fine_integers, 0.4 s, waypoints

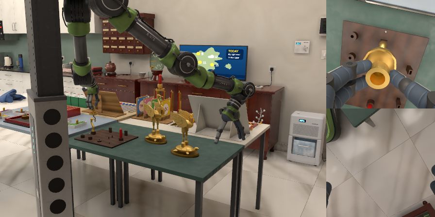R 630 -258 932, 0 0 -100, 100 0 0, 126, tips 0 -75 146, 12 74 147, -12 74 147. L 289 750 924, -5 -4 -100, 82 57 -6, 20, tips 0 17 145, 12 -19 146, -12 -20 146. Base. Camera -312 -1371 1377, 46 86 -21, 88 -47 1
62950,-25836,93153,-22206,-22205,41,12610,0,-7484,14559,1152,7362,14675,-1152,7362,14675,28924,74986,92401,-14362,-27667,944,2016,0,1742,14471,1151,-1933,14634,-1151,-2034,14642,0,0,0

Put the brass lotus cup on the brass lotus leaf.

62944,-25861,93151,-22207,-22206,13,12610,0,-7483,14560,1152,7360,14675,-1151,7360,14675,28903,74923,91533,-14364,-27672,941,532,0,207,13845,1151,-667,14180,-1151,-756,14192,2,3,1
